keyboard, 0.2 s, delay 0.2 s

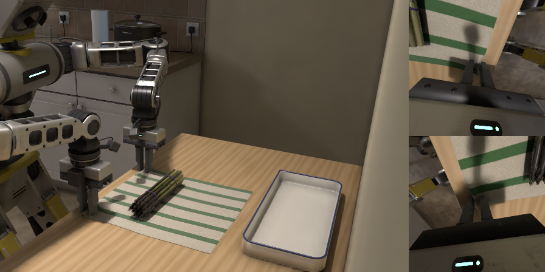R -251 528 888, 0 100 0, 92 0 -40, 15. L -151 528 1123, 0 100 0, -91 0 41, 15. Base. Camera 541, 1 35 94, 100 -4 0

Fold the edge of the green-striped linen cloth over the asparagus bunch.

R> d1 x15 L> d1 s1 x15
